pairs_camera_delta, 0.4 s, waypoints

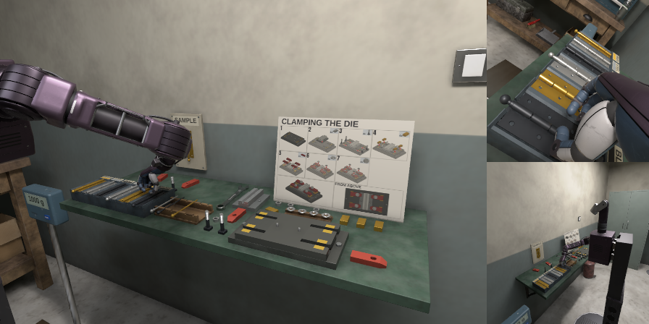R -340 112 1092, -9 99 14, -88 -15 45, 9, tips 15 24 91, 15 55 91, 5 37 62, -8 34 55, -18 33 50. Base. Camera 469, -5 -95 -29

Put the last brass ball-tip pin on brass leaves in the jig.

position x=+134 y=+19 z=-80 rotation rx=-0.6 ry=+0.9 rz=-2.5 grip=+1 thumb thumb_x=+0 thumb_y=+0 thumb_z=+0 index index_x=+0 index_y=+0 index_z=+0 middle middle_x=+0 middle_y=+0 middle_z=+0 ring ring_x=+0 ring_y=+0 ring_z=+0 little little_x=+0 little_y=+0 little_z=+0 | base forward=+0 left=+0 turn_left=+0.0
